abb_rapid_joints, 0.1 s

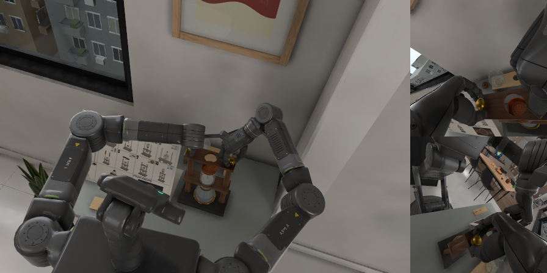R joints 83 35 -70 67 116 -99 -84, 497 -185 1046, 0 1 -100, -50 87 1, 22, tips 15 26 125, 25 62 126, 6 63 126, -10 40 66, -21 39 60. L joints 95 7 -90 89 57 -95 98, 514 -37 1047, 1 -1 -100, -95 -31 -1, 21, tips 14 -26 125, 24 -62 126, 6 -63 126, -10 -40 66, -21 -39 60. Torso joints 338. Base. Camera -253 -151 2037, 64 6 -76, 20 -98 9
T_ROB_R: MoveAbsJ [83.0,35.4,-70.4,67.2,115.9,-98.9,-83.8], vmax, fine, tool0;
T_ROB_R: g_MoveTo 21.5;
T_ROB_R: Set_thumb [15.4,26.2,125.1];
T_ROB_R: Set_index [24.5,62.4,126.0];
T_ROB_R: Set_middle [6.2,63.0,125.8];
T_ROB_R: Set_ring [-10.3,40.4,66.1];
T_ROB_R: Set_little [-21.1,38.8,59.6];
T_ROB_L: MoveAbsJ [94.6,7.2,-90.4,88.7,56.6,-95.5,97.9], vmax, fine, tool0;
T_ROB_L: g_MoveTo 21.5;
T_ROB_L: Set_thumb [14.3,-25.9,125.1];
T_ROB_L: Set_index [23.9,-62.2,125.7];
T_ROB_L: Set_middle [5.9,-62.6,125.9];
T_ROB_L: Set_ring [-10.0,-40.3,65.8];
T_ROB_L: Set_little [-21.2,-39.4,59.5];
Set_torso [338.1];
Set_base [0.0,0.0,0.0];

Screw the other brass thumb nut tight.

T_ROB_R: MoveAbsJ [83.0,35.5,-70.5,67.3,115.7,-98.8,-83.5], vmax, fine, tool0;
T_ROB_R: g_MoveTo 4.8;
T_ROB_R: Set_thumb [16.4,42.0,121.6];
T_ROB_R: Set_index [23.4,59.1,124.4];
T_ROB_R: Set_middle [6.2,58.0,123.9];
T_ROB_R: Set_ring [-10.3,40.4,63.6];
T_ROB_R: Set_little [-20.5,39.3,57.1];
T_ROB_L: MoveAbsJ [94.6,7.0,-90.4,88.5,56.8,-95.7,97.8], vmax, fine, tool0;
T_ROB_L: g_MoveTo 5.2;
T_ROB_L: Set_thumb [15.8,-39.6,121.6];
T_ROB_L: Set_index [23.3,-58.9,124.7];
T_ROB_L: Set_middle [5.9,-60.4,123.9];
T_ROB_L: Set_ring [-10.0,-40.3,63.8];
T_ROB_L: Set_little [-21.2,-39.4,57.5];
Set_base [0.1,0.2,0.0];
